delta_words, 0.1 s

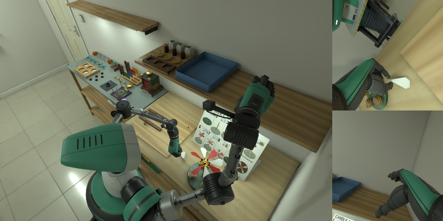R 226 422 482, 18 64 75, 58 -68 45, 96, tips 15 -12 123, 21 106 124, 4 106 125, -13 107 122, -28 104 102. L -8 1071 694, 52 85 3, 54 -35 76, 2, tips 15 -34 124, 16 -59 126, 6 -44 74, -10 -40 66, -21 -39 59. Base. Camera 1133, -6 70 71, 100 9 0

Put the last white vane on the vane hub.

R right 0i500500500m500500500r500500500 L left 1 down 1 near 4 cw 15 tipright 3 close 1t500500500i500500500m500500500r500500500l500500499 B500500500
